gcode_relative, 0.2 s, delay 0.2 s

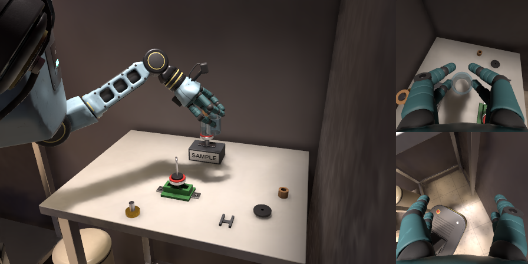R 280 -193 818, 49 38 -78, 46 -88 -14, 112, tips 19 -66 131, 19 66 131, -19 66 131, -19 -66 131. L 500 220 1064, 67 -32 -67, -44 -90 -1, 21, tips 19 19 131, 19 -18 131, -19 -25 133, -19 26 133. Base. Camera 139 -546 1401, 34 84 -42, 93 -38 -2

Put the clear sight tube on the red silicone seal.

T1 G91 G1 X-0.4 Y0.0 Z0.1
T2 G91 G1 X-36.3 Y-11.8 Z-3.5 A-0.1 B0.1 C-5.0 S21.1
T2 M100 (middle) 0.0 2.0 -1.5
T2 M100 (ring) 0.0 -2.2 -1.6
